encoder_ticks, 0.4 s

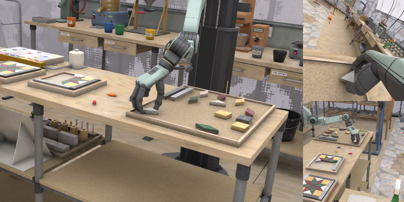R joints -32 39 63 -30 -78 52, 741 307 35, 2 0 -100, 94 -35 2, 48, tips 20 23 149, 31 90 150, 8 90 150, -13 48 79. Torso joints 664. Base. Camera 1836 1290 535, -71 -63 -31, -68 73 8
1685,2495,2760,1707,1164,2643,48,20,23,149,31,90,150,8,90,150,-13,48,79,664,0,0,2048

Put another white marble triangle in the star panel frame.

1685,2495,2760,1707,1164,2643,31,20,26,149,31,79,150,8,80,150,-13,48,79,664,0,0,2048
